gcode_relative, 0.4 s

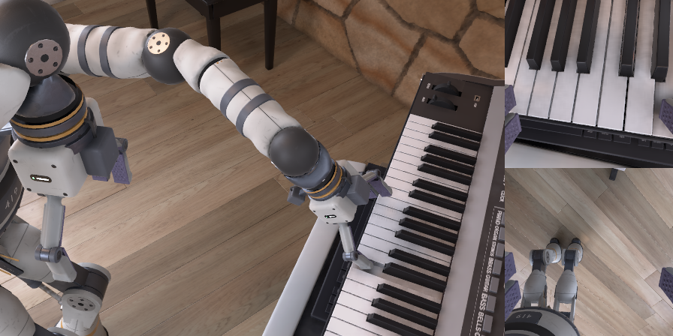R 360 -187 391, 0 0 -100, 0 -100 0, 120. L 697 49 142, 60 10 -79, -11 -97 -21, 120. Camera 591 -496 848, -12 67 -73, 99 17 0

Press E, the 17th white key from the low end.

T1 G91 G1 X0.0 Y0.1 Z0.0
T2 G91 G1 X-3.6 Y-12.8 Z22.4
